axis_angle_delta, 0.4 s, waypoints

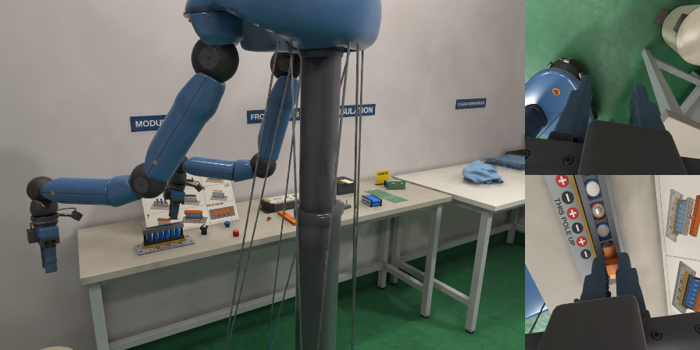R 518 -83 122, 24 -2 -97, 77 -60 21, 12. L 552 416 131, -6 10 -99, 91 -39 -9, 40. Base. Camera -446 994 645, 45 -86 -25, -89 -46 -1

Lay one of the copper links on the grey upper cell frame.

right position: 0.1 0.0 -1.3; rotation: 0.21 -0.27 0.94 0.9; gripper: 0.9
left position: 0.0 -0.1 0.1
base: 0.0 0.0 0.0
